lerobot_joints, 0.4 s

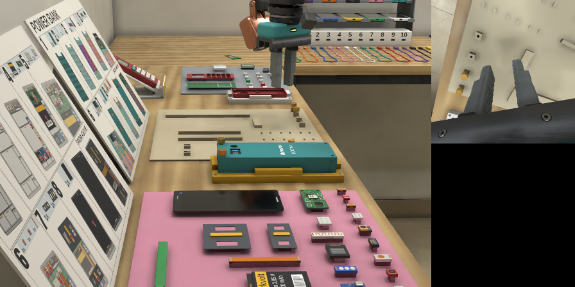R joints 36 21 77 0 82 4, 716 -470 923, 0 1 -100, 64 77 1, 24. Camera 606 818 1208, 18 -93 -31, -98 -19 1
{"j1.pos": 35.8, "j2.pos": 20.8, "j3.pos": 77.0, "j4.pos": 0.4, "j5.pos": 82.1, "j6.pos": 4.2, "grip.pos": 22}

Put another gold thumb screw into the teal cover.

{"j1.pos": 41.2, "j2.pos": 24.2, "j3.pos": 76.0, "j4.pos": 0.1, "j5.pos": 79.6, "j6.pos": -34.0, "grip.pos": 22}
